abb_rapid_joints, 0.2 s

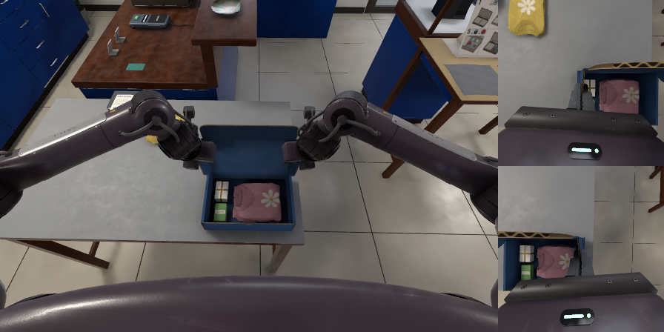R joints 56 42 -69 105 -75 -43 -46, 515 -141 223, 41 2 -91, 8 -100 1, 3. L joints 60 42 -73 105 -73 -41 -46, 517 139 222, 41 -3 -91, -10 -100 -1, 3. Torso joints 915. Base. Head 0 57. Camera 126 0 792, 54 0 -84, 0 -100 0
T_ROB_R: MoveAbsJ [56.4,42.1,-68.9,105.2,-75.5,-43.3,-46.1], vmax, fine, tool0;
T_ROB_R: g_MoveTo 2.6;
T_ROB_L: MoveAbsJ [59.6,42.5,-72.9,104.9,-73.4,-41.2,-46.1], vmax, fine, tool0;
T_ROB_L: g_MoveTo 2.6;
Set_torso [914.5];
Set_base [0.0,0.0,0.0];
Set_head [-0.1,57.3];

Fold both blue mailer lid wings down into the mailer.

T_ROB_R: MoveAbsJ [58.7,40.0,-72.0,104.6,-77.4,-44.9,-35.3], vmax, fine, tool0;
T_ROB_R: g_MoveTo 3.7;
T_ROB_L: MoveAbsJ [60.7,40.1,-74.3,104.3,-76.1,-43.4,-35.7], vmax, fine, tool0;
T_ROB_L: g_MoveTo 3.7;
Set_base [-0.2,-0.1,0.0];
